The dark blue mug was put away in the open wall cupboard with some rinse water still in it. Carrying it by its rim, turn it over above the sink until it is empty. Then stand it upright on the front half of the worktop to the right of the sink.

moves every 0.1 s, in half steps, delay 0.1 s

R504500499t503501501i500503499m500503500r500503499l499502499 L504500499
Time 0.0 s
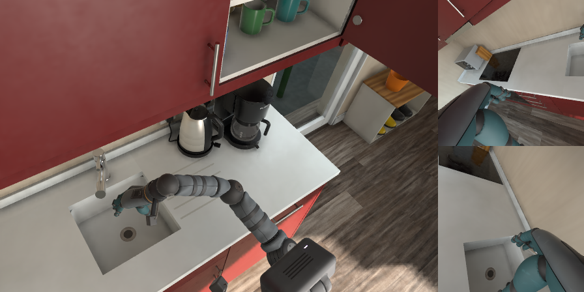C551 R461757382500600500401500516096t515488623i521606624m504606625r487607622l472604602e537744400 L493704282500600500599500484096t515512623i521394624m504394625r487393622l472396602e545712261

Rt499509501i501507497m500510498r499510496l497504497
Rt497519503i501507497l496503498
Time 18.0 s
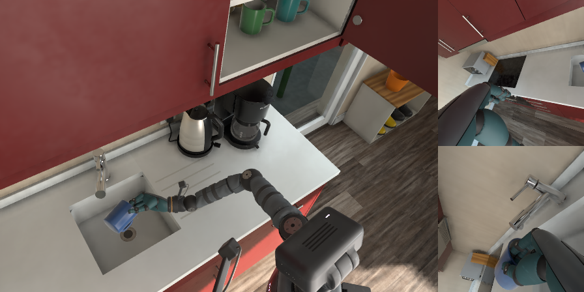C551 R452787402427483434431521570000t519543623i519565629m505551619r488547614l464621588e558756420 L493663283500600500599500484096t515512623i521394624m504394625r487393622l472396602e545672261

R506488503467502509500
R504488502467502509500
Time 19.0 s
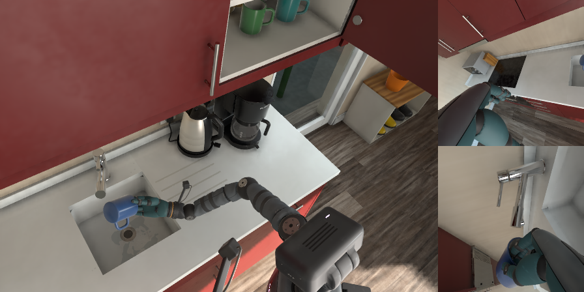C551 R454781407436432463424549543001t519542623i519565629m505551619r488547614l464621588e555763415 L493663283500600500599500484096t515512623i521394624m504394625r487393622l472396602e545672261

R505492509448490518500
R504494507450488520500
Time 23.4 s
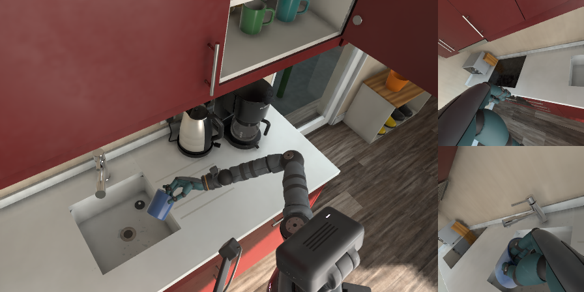C551 R489785413441539429422497563000t519542623i519565629m505551619r488546614l464621588e596735428 L493664283500600500599500484096t515512623i521394624m504394625r487393622l472396602e545672261

R577512518550498486500e567478484
R581514520549498485500
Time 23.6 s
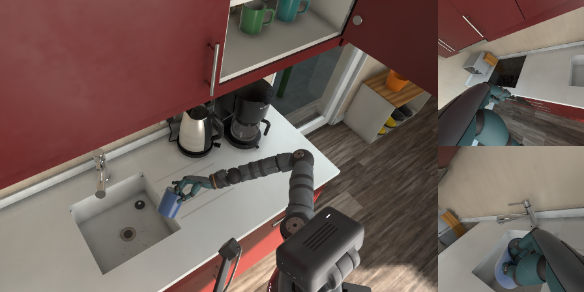C551 R496786415443551436422492562000t519542623i519565629m505551619r488546614l464621588e599733427 L493664283500600500599500484096t515512623i521394624m504394625r487393622l472396602e545672261

R584516523547498480500
R586518521546496479500
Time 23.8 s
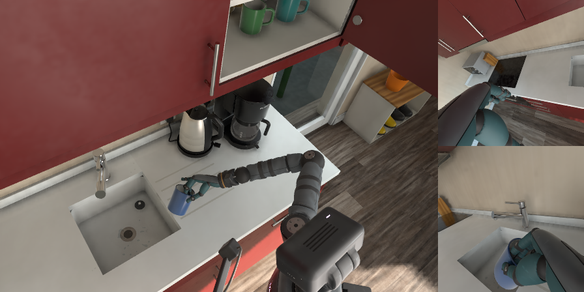C551 R507789419448569449421484559000t519542623i519565629m505551619r488547614l464621588e611728423 L493663283500600500599500484096t515512623i521394624m504394625r487393622l472396602e545672262

R586522524545492477500
R584526525542492475500
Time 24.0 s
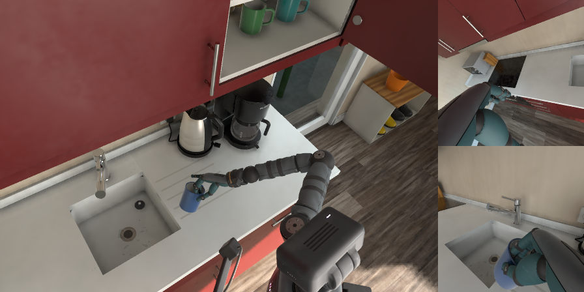C551 R514791422453578459419481556000t519542623i519565629m505551619r488547614l464621588e613726422 L493663283500600500599500484096t515512623i521394624m504394625r487393622l472396602e545672262

R576530522536492477500
R564532519529492481500
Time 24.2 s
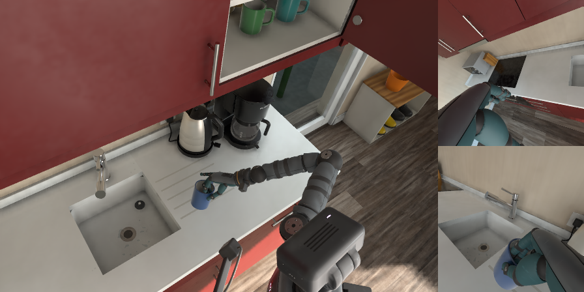C551 R526796426464590474415481549000t519542623i520565629m505551619r488547615l464621588e618720418 L493664283500600500599500484096t515512623i521394624m504394625r487393622l472396602e545672262

R548532513519492485500
R532532508512496489500
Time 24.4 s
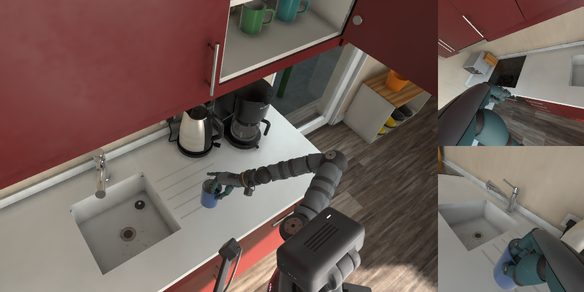C551 R531799428470593480413481545000t519542623i520565629m505551619r488547615l464621588e619719417 L493664283500600500599500484096t515512623i521394624m504394625r487393622l472396602e545672262

R517528503506498495500e507526502
R508522500504498499500e507528502
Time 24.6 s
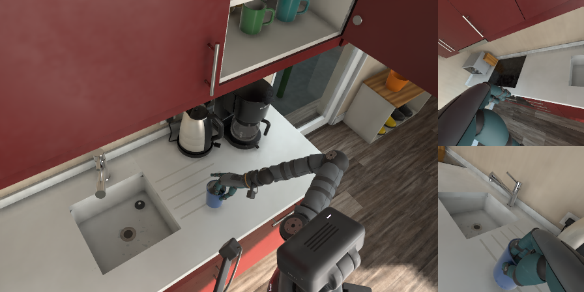C551 R535804430475595484411483543000t519542623i520565629m505551619r488547615l464621588e620721417 L493664283500600500599500484096t515512623i521394624m504394625r487393622l472396602e545672261

R506512497
hold
